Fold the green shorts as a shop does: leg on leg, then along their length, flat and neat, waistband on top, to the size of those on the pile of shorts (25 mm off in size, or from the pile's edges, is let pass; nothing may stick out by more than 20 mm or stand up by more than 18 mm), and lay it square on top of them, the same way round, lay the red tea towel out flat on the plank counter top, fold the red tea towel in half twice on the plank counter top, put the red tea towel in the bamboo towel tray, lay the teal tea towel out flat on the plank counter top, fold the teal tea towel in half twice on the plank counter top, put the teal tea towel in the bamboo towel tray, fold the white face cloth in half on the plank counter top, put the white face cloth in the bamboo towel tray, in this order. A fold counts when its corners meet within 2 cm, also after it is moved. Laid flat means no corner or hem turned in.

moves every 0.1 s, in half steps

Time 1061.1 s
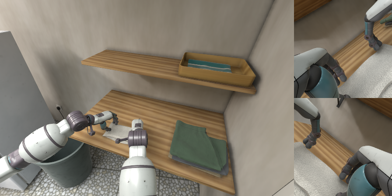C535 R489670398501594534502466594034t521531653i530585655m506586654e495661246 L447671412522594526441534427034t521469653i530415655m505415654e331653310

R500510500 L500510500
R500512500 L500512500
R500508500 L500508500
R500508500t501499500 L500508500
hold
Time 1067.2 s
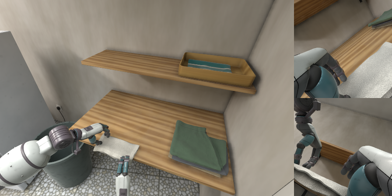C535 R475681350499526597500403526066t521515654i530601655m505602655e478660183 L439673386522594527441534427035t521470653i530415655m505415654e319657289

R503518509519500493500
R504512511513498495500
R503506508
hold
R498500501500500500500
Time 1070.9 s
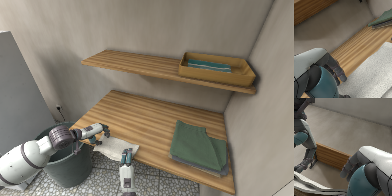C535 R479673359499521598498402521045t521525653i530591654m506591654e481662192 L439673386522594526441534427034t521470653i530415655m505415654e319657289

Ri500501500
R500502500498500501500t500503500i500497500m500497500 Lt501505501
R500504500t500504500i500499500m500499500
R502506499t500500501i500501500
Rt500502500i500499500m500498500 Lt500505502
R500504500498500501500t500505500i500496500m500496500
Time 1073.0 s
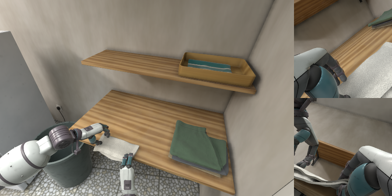C535 R479677358498524597499403524003t521546654i529571655m505569656e481662191 L439673386522594526441534427034t521470653i530415655m505415654e319657289

R500500500t500503499i500494500m500493499
Ri500492499m500497498
Ri500491499
Rt501512497i500494498m501495498
Rt501521494i500491496m501492497
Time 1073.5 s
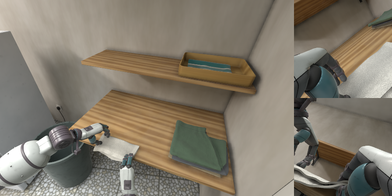C535 R479677358498524597499403524003t521544655i530566656m505567655e481662191 L439673386522594526441534427034t521470653i530415655m505415654e319657289

Rt502528491i499486494m501490496
Rt502528490i499484493m501490495
hold
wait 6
L499496498502500499500t500507501i500499500m500499500
L499486498504500499500t500508501i500498500m500498500
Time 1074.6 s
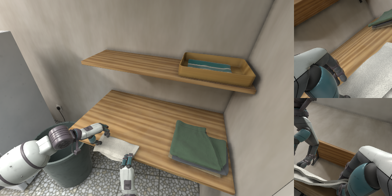C535 R479677358498524597499403524000t521547654i530568655m506567656e481662191 L439672386522594527441535427038t521472654i530414655m505414654e319657289

L499478498504500494500t500509501i500497500m500497500
L497476497507500489500t500505500i500498500
L492484490510498481500t500501500i500497500m500497500
L488494483512496474500t500497499i500498500
L482498474513496472500t500498499i500497500m500497500
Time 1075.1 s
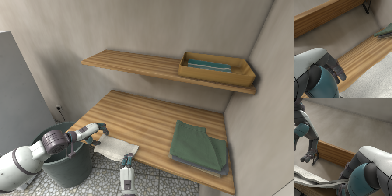C535 R479677358498524597499403524000t521547654i530568655m506567656e481662191 L438668385533588533447546429047t521477654i530410655m505410654e316658281

L479498469513496470500t500498500
L478502467513496470500t500501500i500497500m500497500
L479504465513494470500
L481506464518496472500t500503500i500497500m500497500
L485510463522498477500t500501500i500499500m500499500
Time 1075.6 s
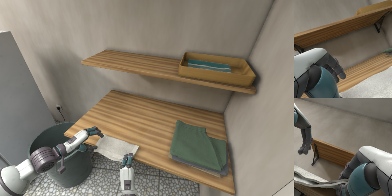C535 R479677358498524597499403524000t521547654i530568655m506567656e481662191 L433667376553571546466568436051t521478653i530406655m505406655e313659257

L485518463526498482500t500504500i500497500m500497500
L489526462529500486500t500501500i500499500m500499500
L489534463530500489500t500504500i500496500m500496500
L491538467532500489500t500501500i500499500m500499500
L491540475532500489500t500504500i500496500m501496500
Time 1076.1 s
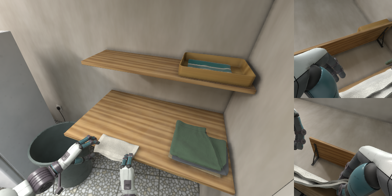C535 R479677358498524597499403524000t521547654i530568655m506567656e481662191 L430673367560549563475586456058t521481653i530403655m505403655e318659237

L494542483530500489500t500501500i500499500m501499500
L499542490530500489500t500504500i500496500m500496500
L498544494530500489500t500504500i500496500m500497500
L500536500526500491500i500497500
L502526506523502492500
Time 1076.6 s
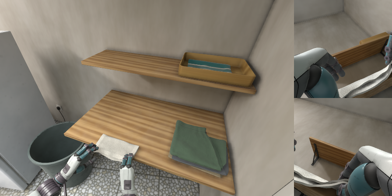C535 R479677358498524597499403524000t521547654i530568655m506567656e481662191 L429682366563526573484597480067t521486653i530398655m506398655e327661234

L503518509519502493500
L504512511513500495500
hold
L501502502502500499500
hold
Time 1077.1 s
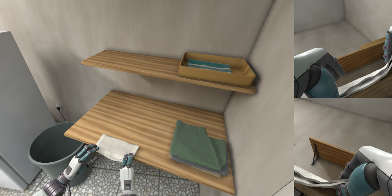C535 R479677358498524597499403524000t521547654i530568655m506567656e481662191 L430684367564517574487598489067t521486653i530398655m506398655e331663238

hold
L503500508
L505500513
L507500521
L509500525
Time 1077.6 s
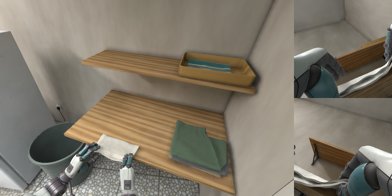C535 R479677358498524597499403524000t521547654i530568655m506567656e481662191 L431684370565518574487598488067t521486653i530398655m506398655e332664240

L509500533
L511500537
L511500537
L512496534
L507486521
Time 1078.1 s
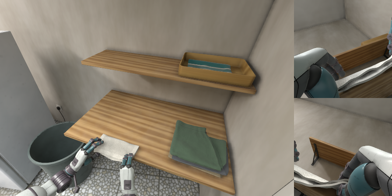C535 R479677358498524597499403524000t521547654i530568655m506567656e481662191 L434683379565517574487598489067t521486653i530398655m506398655e335666248

L503474508t501499500
L495474491i500501500m500501500
L494480483t500498500i500502500m500502500
L494488483i500501500m500501500
L495490487t500493500i500504500m500502500
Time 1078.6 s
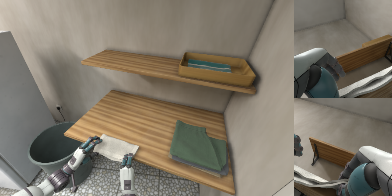C535 R479677358498524597499403524000t521547654i530568655m506567656e481662191 L433678377564518574486598488064t521484653i530400655m506400655e333665246

L497492491498500501500t500490499i500505499m500503499
L497490492t501491499i500506499m500504499
L499490496498500501500t500492499i500506500m500505500
L499490498498500501500t500492499i500505500m500504500
L500492500496500501500t500492499i500505500m500504500
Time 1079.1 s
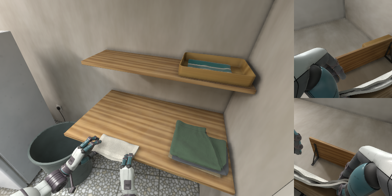C535 R479677358498524597499403524000t521547654i530568655m506567656e481662191 L432675375564520574486598486044t522471652i530409654m506406654e331664244

L500492500t500494499i500505499m500505499
Lt500493499i500506499m500505499
L498498501t500493499i500506499m500505499
L498498501t499508502i500497501m500500501
L500498500
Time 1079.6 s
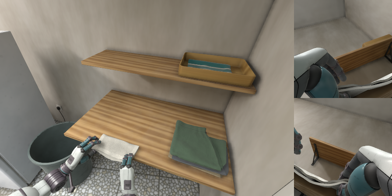C535 R479677358498524597499403524000t521547654i530568655m506567656e481662191 L432674375564521574485598485036t522469652i530413654m506411654e330664243

Lt499512502i500495501
Lt500504500
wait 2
L500502500t500497500i500501500m500501500
L500504500498500501500m499500500
L499506498t501491499i500505500m500502500
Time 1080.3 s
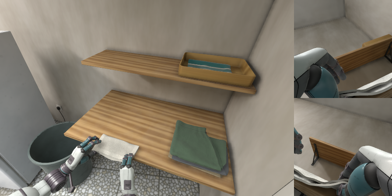C535 R479677358498524597499403524000t521547654i530568655m506567656e481662191 L432675375564521574485598485042t521473653i530411654m506410654e330664243

L497506499t500498500i500502500m500502500
L497506499498500501500t500497500i500504500m500504500
L498504501t500498500i500504500m500504500
L500504500t500497500m500504500
L500506500t500496500i500504500m500504500
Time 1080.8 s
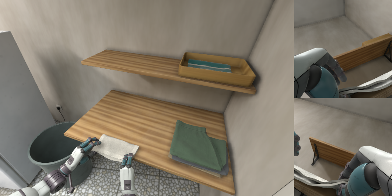C535 R479677358498524597499403524000t521547654i530568655m506567656e481662191 L432676375564522573485598484031t522468653i530417654m506416654e330664243

L500506500498500501500i500504500m500504500
Lt500496500i500504500m500505500
L499504498i500504500m500504500
L499506498t500496500i500504500m500504500
L497506499498500501500t500493500i500504500m500504500
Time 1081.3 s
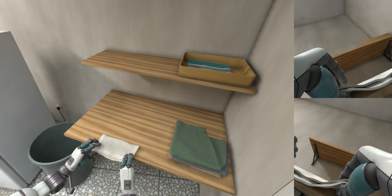C535 R479677358498524597499403524000t521547654i530568655m506567656e481662191 L432677375564523573484597483020t522463653i530423654m506422654e330664243

L498504501t499497500i500504500m500504500
L500504500t499497500i500504500m500505500
L500504500t500497500i500505500m500505500
Lt500496500i500505500m500505500
L500502500t500496500i500505500m500505500
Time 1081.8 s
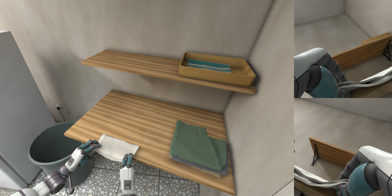C535 R479677358498524597499403524000t521547654i530568655m506567656e481662191 L431678375564524573484597482007t521457653i530430655m506429654e330664243

Lt500496500i500505500m500505500
Lt500495500i500506500m500505500
Lt500494500i500507500m500506500
Lt500498499i500508498m500507499
Lt500492498m500504498
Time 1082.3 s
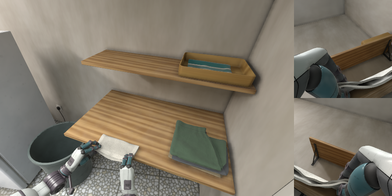C535 R479677358498524597499403524000t521547654i530568655m506567656e481662191 L431678375564524573484597482003t521458655i530435655m505434656e330664243

Lt501481494i499510496m501507496
Lt502472492i499513495m501509496
Lt503470490i499515494m501510495
hold
L500502500498500501500
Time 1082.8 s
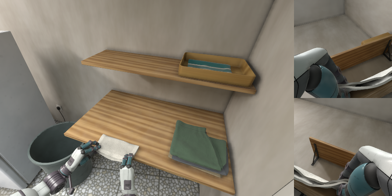C535 R479677358498524597499403524000t521547654i530568655m506567656e481662191 L431678375564523573484597483001t521458655i530438655m506434656e330664243

hold
hold
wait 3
R500492500 L500492500
R501482502498500501500 L500482500496500501500
R501468504496500501500 L501468502494500502500
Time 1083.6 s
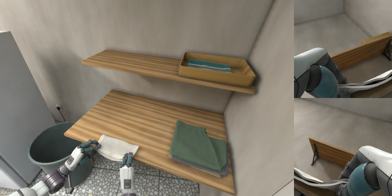C535 R479675358498525597500403525000t521547654i530568655m506567656e481662190 L431676375564526572483597480000t522458655i530438655m506436655e329663242

R501458504492500503500 L501456504494500502500
R502448506492502503500 L504446505492500503500
R503442508491502503500 L505442507491500503500
R505440513489502504500 L506440511491500503500
R506440517489502504500 L510440516489500504500
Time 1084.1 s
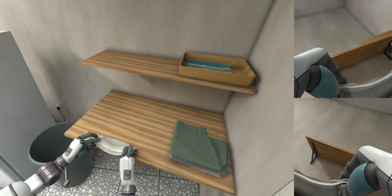C535 R480663360499533595503406533000t521547654i530568655m506567655e481661188 L432664377563532570481595474000t522458655i530438655m506436655e324662243

R509442520489502504500 L513440519489500504500
R509442520489502504500 L511440519489498504500
R509442520489500504500 L511442519489498504500
R509440520491500503500 L512444517490500501500
R511442519492500503500 L512444517492500503500
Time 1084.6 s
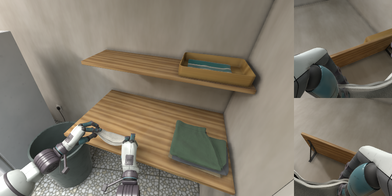C535 R482646366498543590506410543000t521547654i530567655m506567655e482662193 L436647382562542566478591464000t522458655i530438655m506436655e322662251

R512444521492502503500 L510444518492498503500
R512444521492502501500 L510442518492498503500
R512442521494500500500 L510442518492498503500
R513442519494500502500 L511444519494498502500
R514444521492500503500 L513444519494498502500
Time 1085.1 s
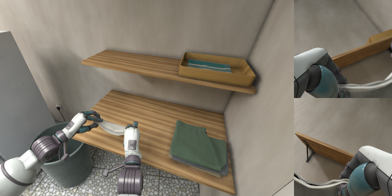C535 R485632371498548587508413548000t521547654i530567655m506567655e485664202 L439633387560548565476587457000t521458655i530438655m506436655e323663261

R514444521492500503500 L513444519492498503500e511500549
R514444523494500500500 L512444517492498503500e510498552
R514450521494500502500 L512450517494498500500
R512458517494500502500e512502545 L512458515494498502500
R511466513496500501500 L508466512
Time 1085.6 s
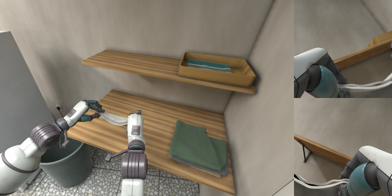C535 R488620376497553585509416553000t521546654i530567655m506566655e489664214 L442621391558552563476584452000t521458655i530438655m506436655e327663273

R508474510496500501500 L505474507498500501500
R504486505 L501486504
hold
hold
hold
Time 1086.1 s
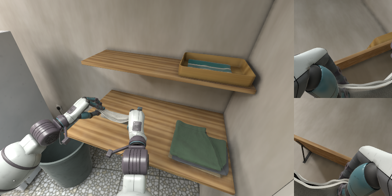C535 R489617377496555584510417555000t521546654i530567655m506566655e490664217 L442618391558553562475584452000t521458655i530438655m506436655e328663277

hold
L500500500498500501500
hold
L500500500
hold
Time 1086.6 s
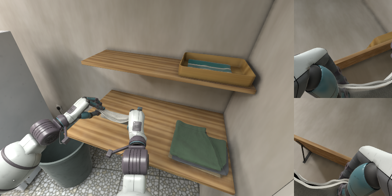C535 R489617377497555584510417555000t521546654i530567655m506566655e490664217 L442618391558554562475583451000t521458655i530438655m506436655e328663277

hold
R503488503 L503488501
R505476507497502499500 L504474505498498501500
R508458510495504498500 L509458507496498501500
R511448513493504498500 L510448509494498500500
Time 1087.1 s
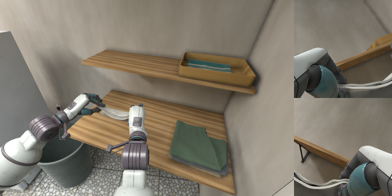C535 R491611378498556583510418556000t521546654i530567655m506566655e491664222 L443612392557555561475582449000t521458655i530438655m506436655e330663281

R514432514493504498500 L512434511494498500500
R515428518491504499500 L514428510492496503500
R515424518491504499500 L516424509492496503500
R517424517491504499500 L517426511492496503500
R517424517493506498500 L517426511492498501500
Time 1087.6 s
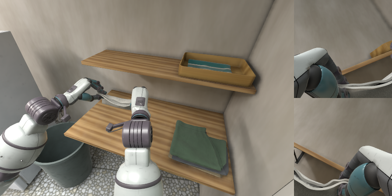C535 R495592383502562578511422562000t521546654i530567655m506566655e496661242 L447593395554560559475579443000t521458655i530438655m506436655e342661297

R517424517492506496500 L516424509492498501500
R515424518490504497500 L514424510492496503500e551472579
R517422517491504499500 L517424511494496502500
R519424517493504498500 L517424511494496502500e546460583
R519426517493502498500 L516426509494496500500e535452587
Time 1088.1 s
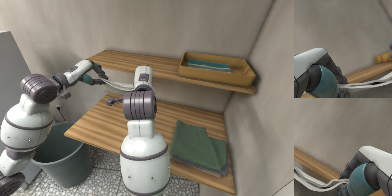C535 R499573387506567574512426566000t521546655i530567655m506566655e505652265 L451574398552564557476575438000t521458655i530438655m506437655e355653317

R517424517494502496500 L516424509494496500500e526444593
R517424517494502496500 L518424509494496500500e537444582
R517424517495500498500 L518424509494496500500e539440580
R521424516493500498500 L520424508496496499500t503471490e522428586
R521424516493502498500 L518426509494496502500e522426581
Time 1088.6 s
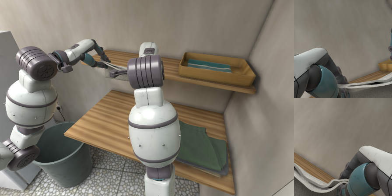C535 R504554391508571569511430571000t521546655i530567655m506566655e514637285 L456555400550567555478571433000t521458655i530438655m506437655e363638339

R519424517495502498500 L516424509494496502500e535426570
R516424516495500498500 L517422507494496500500e523418572
R518428515494500496500 L519426506496496499500e516416569
R518432515495502498500 L515432507496496499500e526426555
R515440514495502498500 L515442505496496501500e537442538
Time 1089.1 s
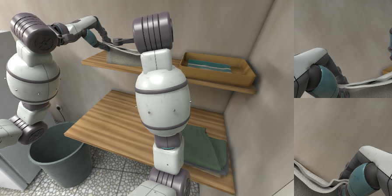C535 R509537395511574566510433573000t521546655i530567655m506566655e521618300 L460538402548569554480568430000t521458655i530438655m506436655e370617357

R512454511 L512452504496498501500e525450529
R511464507497500499500 L510464503498498501500e507458525
R505482502 L503482501e497476516
Le496492506
hold
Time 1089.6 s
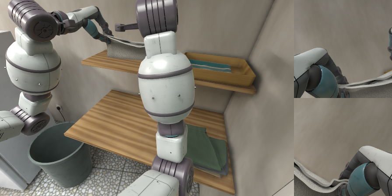C535 R511529396511576564510435575000t521546655i530567655m506566655e523611305 L462530402546571554481567428000t521458655i530438655m506436655e373609362

hold
hold
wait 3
B504499497
B514495487
B529489474
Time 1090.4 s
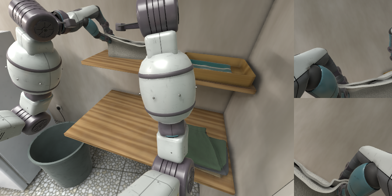C535 R513528396513575565511434575000t521546655i530567655m506566655e525611305 L464529402547570553480567429000t521458655i530438655m506437655e375609364

L512506509498500501500 B542484462
B551480454
B554479451
B552480453
B543483460
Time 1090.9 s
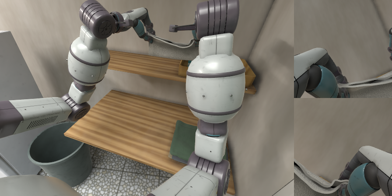C535 R558530398522576561523435572000t521546655i530567655m506566655e553611305 L511531412555571544469566432000t521458655i530438655m506437654e415609387

B531488472
B515494486
hold
hold
R488492496501502497500
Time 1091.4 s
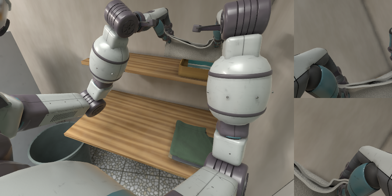C535 R573530396525576560527435571000t521546655i530567655m506566655e563611304 L526531413557571542465567434000t521458655i530438655m506437654e429609393

hold
R509506504
hold
hold
hold
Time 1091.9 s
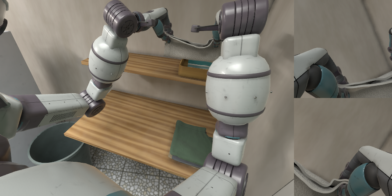C535 R572530396526576560527435571000t521546655i530567655m506566655e563611304 L526531412557571542465567434000t521458655i530438655m506437654e429609392

hold
hold
hold
E497496
E484477
